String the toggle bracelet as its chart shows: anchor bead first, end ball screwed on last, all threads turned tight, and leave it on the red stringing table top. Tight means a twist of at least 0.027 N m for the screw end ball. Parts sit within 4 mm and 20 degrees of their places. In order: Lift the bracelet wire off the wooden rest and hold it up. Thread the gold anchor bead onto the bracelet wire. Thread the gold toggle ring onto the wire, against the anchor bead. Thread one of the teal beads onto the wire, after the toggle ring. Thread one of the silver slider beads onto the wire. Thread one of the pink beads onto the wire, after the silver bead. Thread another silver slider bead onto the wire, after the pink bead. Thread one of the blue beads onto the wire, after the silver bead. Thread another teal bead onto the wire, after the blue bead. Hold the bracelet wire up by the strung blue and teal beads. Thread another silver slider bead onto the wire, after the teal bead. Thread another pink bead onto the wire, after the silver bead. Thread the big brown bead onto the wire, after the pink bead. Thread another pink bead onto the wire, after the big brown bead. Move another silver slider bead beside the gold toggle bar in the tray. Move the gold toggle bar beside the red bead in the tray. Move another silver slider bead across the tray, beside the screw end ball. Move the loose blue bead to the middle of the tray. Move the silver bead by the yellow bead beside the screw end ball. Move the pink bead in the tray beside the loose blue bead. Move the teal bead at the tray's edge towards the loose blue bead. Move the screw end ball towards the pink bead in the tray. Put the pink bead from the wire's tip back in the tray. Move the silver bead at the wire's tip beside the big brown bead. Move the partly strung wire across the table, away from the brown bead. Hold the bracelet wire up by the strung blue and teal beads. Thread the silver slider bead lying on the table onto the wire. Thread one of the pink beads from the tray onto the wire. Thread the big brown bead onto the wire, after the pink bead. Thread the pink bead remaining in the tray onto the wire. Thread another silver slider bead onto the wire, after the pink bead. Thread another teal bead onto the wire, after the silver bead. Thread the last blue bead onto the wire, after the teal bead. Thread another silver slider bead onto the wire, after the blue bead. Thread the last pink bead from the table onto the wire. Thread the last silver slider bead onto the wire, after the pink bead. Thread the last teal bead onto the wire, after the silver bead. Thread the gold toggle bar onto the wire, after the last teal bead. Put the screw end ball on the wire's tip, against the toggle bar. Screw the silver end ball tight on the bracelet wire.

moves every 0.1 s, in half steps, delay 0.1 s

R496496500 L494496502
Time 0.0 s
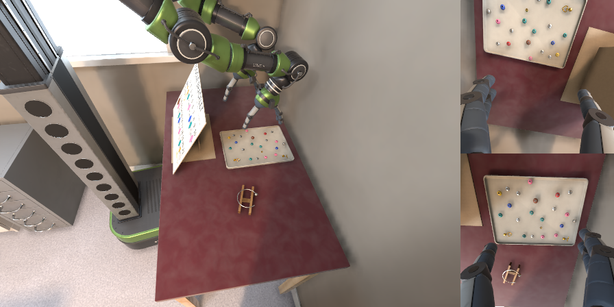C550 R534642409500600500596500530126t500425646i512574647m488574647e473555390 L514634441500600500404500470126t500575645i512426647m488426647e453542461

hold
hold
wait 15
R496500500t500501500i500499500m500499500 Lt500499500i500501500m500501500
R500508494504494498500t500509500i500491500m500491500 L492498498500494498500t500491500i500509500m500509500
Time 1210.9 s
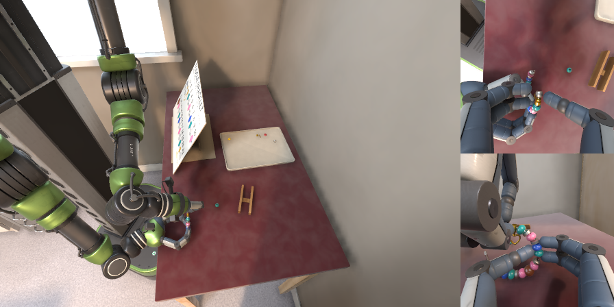C550 R471673315599502515514505401006t500488629i512511631m488511630e384598313 L468663324515594530597480515016t500517629i512484631m488484630e424591386

hold
hold
hold
hold
hold
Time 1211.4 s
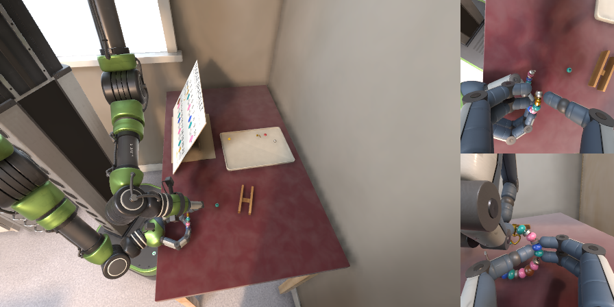C550 R471673315599502515514505401006t500488629i512511631m488511630e384598313 L468663324515594530597480515016t500517629i512484631m488484630e424591386

hold
hold
hold
hold
hold
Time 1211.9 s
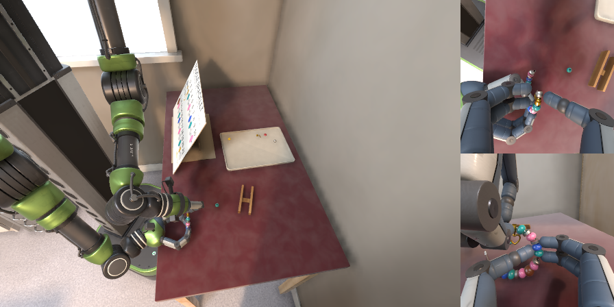C550 R471673315599502515514505401006t500488629i512511631m488511630e384598313 L468663324515594530597480515016t500517629i512484631m488484630e424591386

hold
hold
hold
hold
hold
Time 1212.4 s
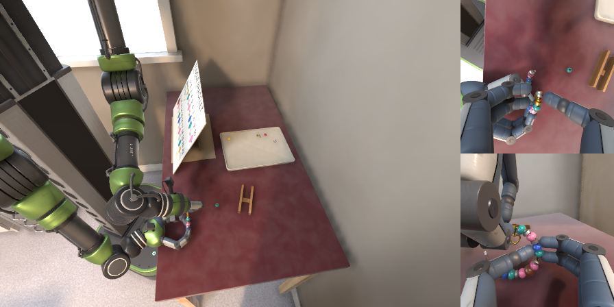C550 R471673315599502515514505401006t500488629i512511631m488511630e384598313 L468663324515594530597480515016t500517629i512484631m488484630e424591386

hold
hold
hold
hold
hold
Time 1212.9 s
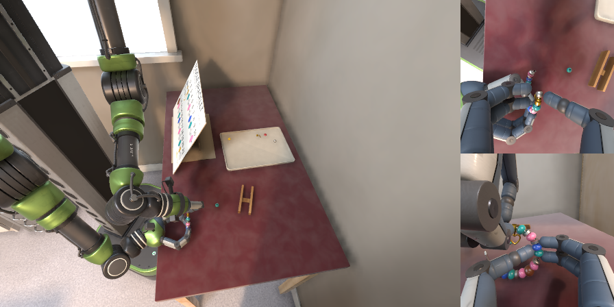C550 R471673315599502515514505401006t500488629i512511631m488511630e384598313 L468663324515594530597480515016t500517629i512484631m488484630e424591386

Ri500496497
hold
hold
hold
hold
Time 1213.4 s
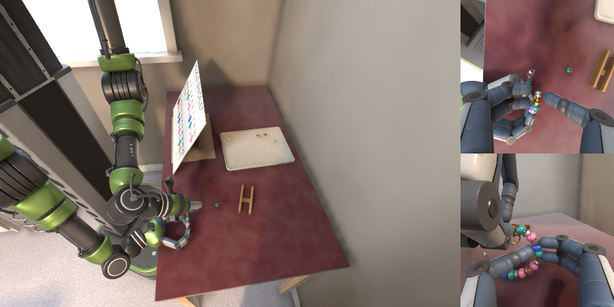C550 R471673315599502515514505401006t500488629i512511630m488511630e384598313 L468663324515594530597480515016t500517629i512484631m488484630e424591386

hold
hold
hold
hold
hold
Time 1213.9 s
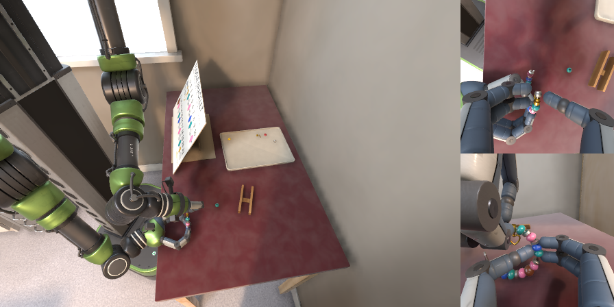C550 R471673315599502515514505401006t500488629i512511630m488511630e384598313 L468663324515594530597480515016t500517629i512484631m488484630e424591386

hold
hold
hold
hold
hold
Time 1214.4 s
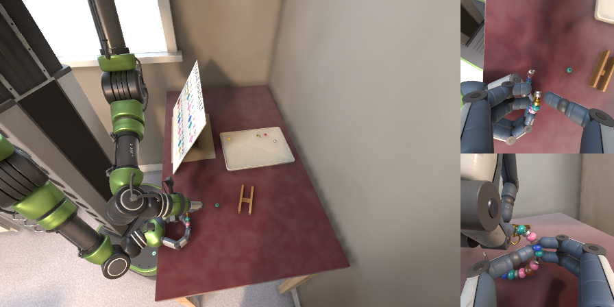C550 R471673315599502515514505401006t500488629i512511630m488511630e384598313 L468663324515594530597480515016t500517629i512484631m488484630e424591386

hold
hold
hold
hold
hold
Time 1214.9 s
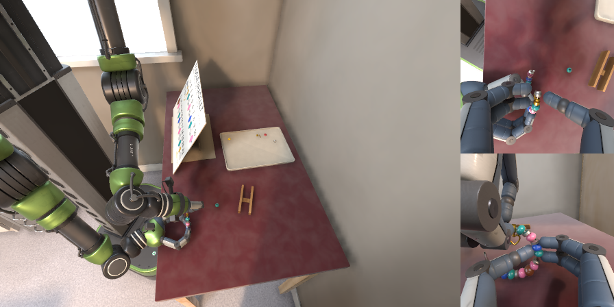C550 R471673315599502515514505401006t500488629i512511630m488511630e384598313 L468663324515594530597480515016t500517629i512484631m488484630e424591386

hold
hold
hold
hold
hold
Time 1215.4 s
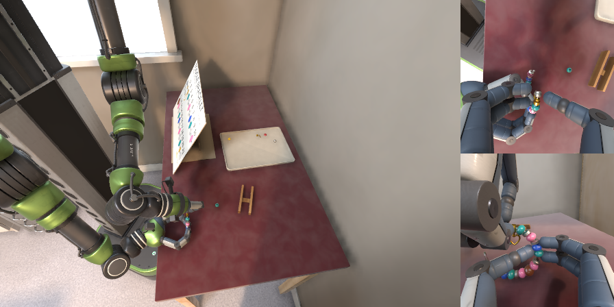C550 R471673315599502515514505401006t500488629i512511630m488511630e384598313 L468663324515594530597480515016t500517629i512484631m488484630e424591386

Lt500501500i500499500m500499500
L498496501
L497490500
L497482497
L495476494
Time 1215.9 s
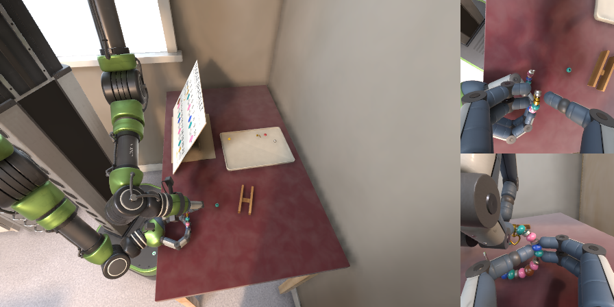C550 R471673315599502515514505401006t500488629i512511630m488511630e384598313 L468663324515594530597480515018t500518630i512483631m488483630e424591386

L495474494
L495474494
hold
L497488500
hold
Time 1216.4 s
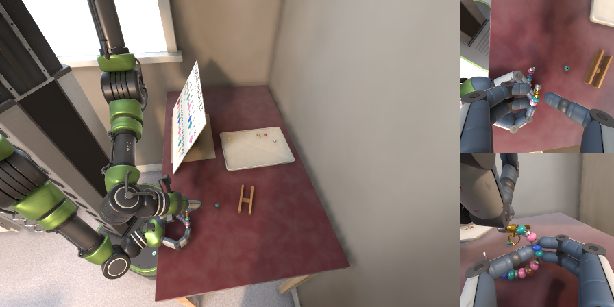C550 R471673315599502515514505401006t500488629i512511630m488511630e384598313 L467659323515594530597480515018t500518630i512483631m488483630e424591386

hold
hold
hold
hold
hold
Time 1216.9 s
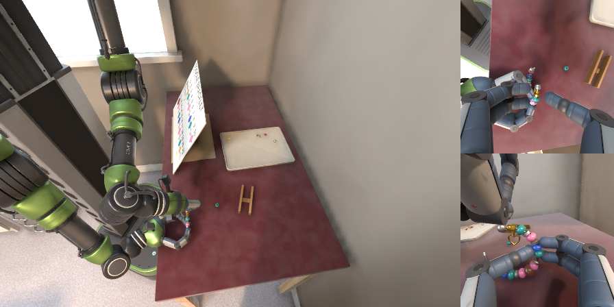C550 R471673315599502515514505401006t500488629i512511630m488511630e384598313 L467658323515594530597480515018t500518630i512483631m488483630e424591386

hold
hold
hold
hold
hold
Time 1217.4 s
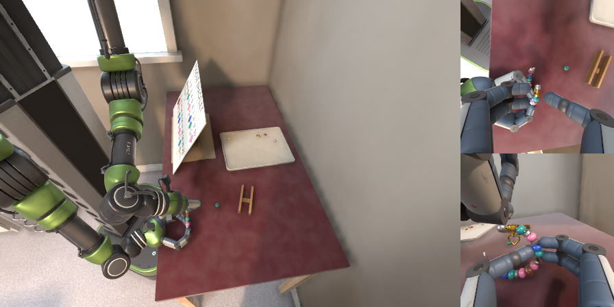C550 R471673315599502515514505401006t500488629i512511630m488511630e384598313 L467658323515594530597480515018t500518630i512483631m488483630e424591386

hold
hold
hold
hold
hold
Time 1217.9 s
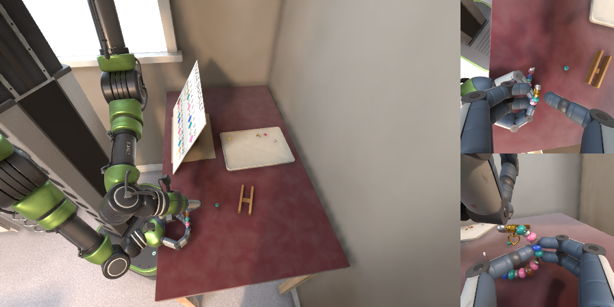C550 R471673315599502515514505401006t500488629i512511630m488511630e384598313 L467658323515594530597480515018t500518630i512483631m488483630e424591386

hold
hold
hold
hold
Rt500504498i500497499
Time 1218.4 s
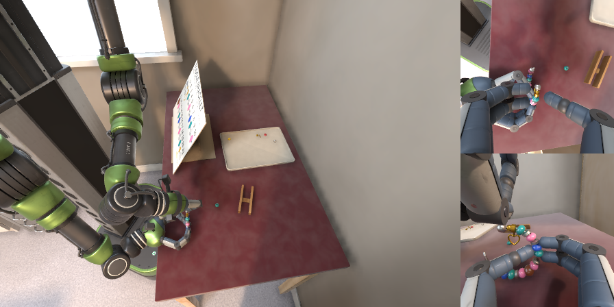C550 R471673315599502515514505401006t500488629i512511630m488511630e384598313 L467658323515594530597480515018t500518630i512483631m488483630e424591386

hold
hold
hold
hold
hold
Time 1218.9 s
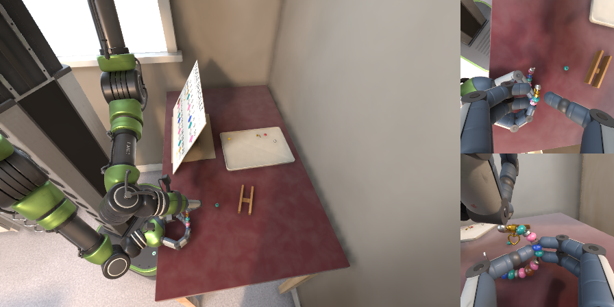C550 R471673315599502515514505401006t500488629i512511631m488511630e384598313 L467658323515594530597480515018t500518630i512483631m488483630e424591386

hold
hold
hold
hold
hold
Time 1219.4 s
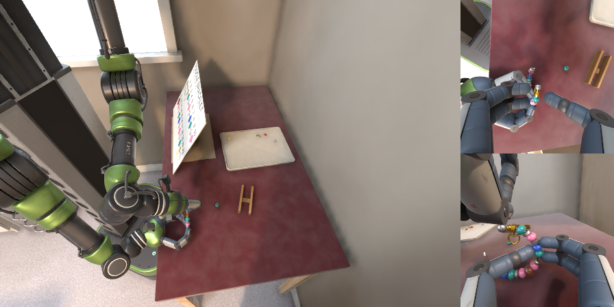C550 R471673315599502515514505401006t500488629i512511631m488511630e384598313 L467658323515594530597480515018t500518630i512483631m488483630e424591386

hold
hold
hold
hold
hold
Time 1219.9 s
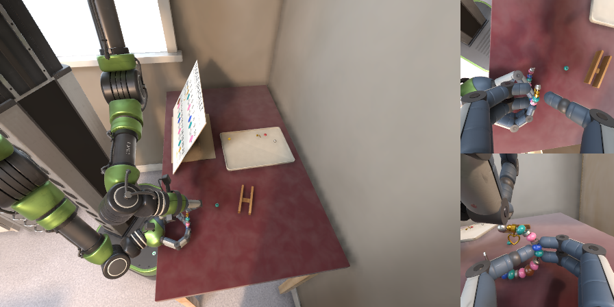C550 R471673315599502515514505401006t500488629i512511631m488511630e384598313 L467658323515594530597480515018t500518630i512483631m488483630e424591386

hold
hold
hold
hold
hold
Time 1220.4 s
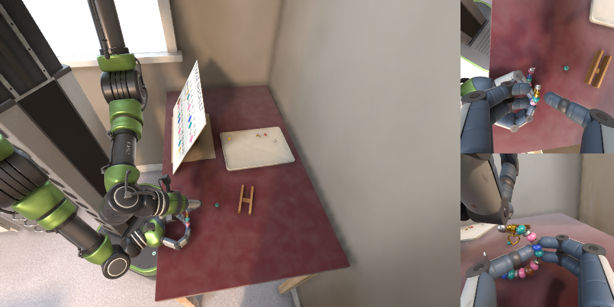C550 R471673315599502515514505401006t500488629i512512631m488511630e384598313 L467658323515594530597480515018t500518630i512483631m488483630e424591386

hold
hold
hold
hold
hold
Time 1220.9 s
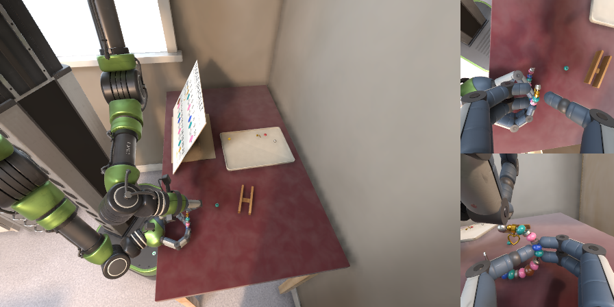C550 R471673315599502515514505401006t500488629i512512631m488511630e384598313 L467658323515594530597480515018t500518630i512483631m488483630e424591386

hold
hold
hold
hold
hold
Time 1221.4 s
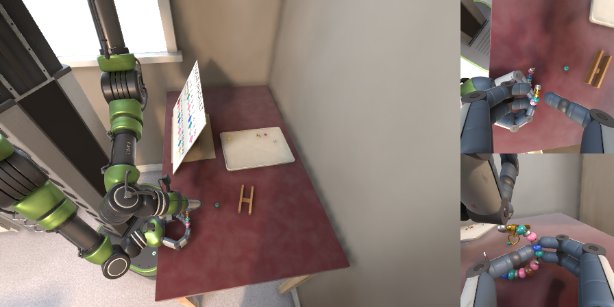C550 R471673315599502515514505401006t500488629i512512631m488511630e384598313 L467658323515594530597480515018t500518630i512483631m488483630e424591386

hold
hold
hold
hold
hold
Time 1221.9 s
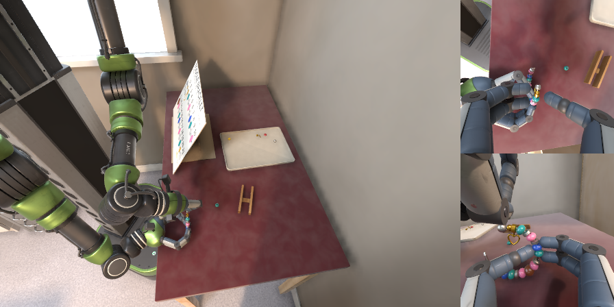C550 R471673315599502515514505401006t500488629i512512631m488511630e384598313 L467658323515594530597480515018t500518630i512483631m488483630e424591386

hold
hold
hold
hold
hold
